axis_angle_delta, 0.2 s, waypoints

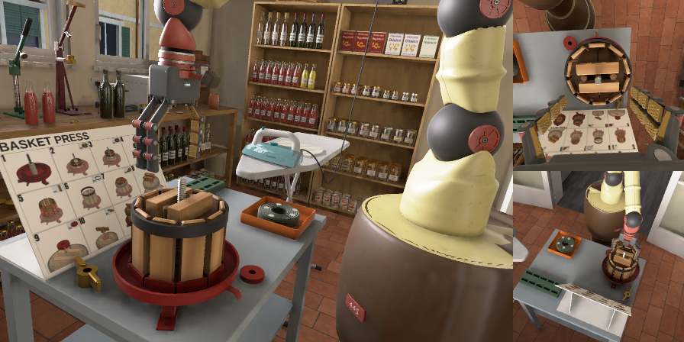R 563 -185 270, 0 0 -100, 73 69 0, 124. Base. Camera 644 467 460, -36 -89 -29, -93 34 11

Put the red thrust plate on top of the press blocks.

position: -1.1 0.2 1.6; rotation: 0.02 0.05 1.00 2.0; gripper: 8.4
base: 0.0 0.0 0.0
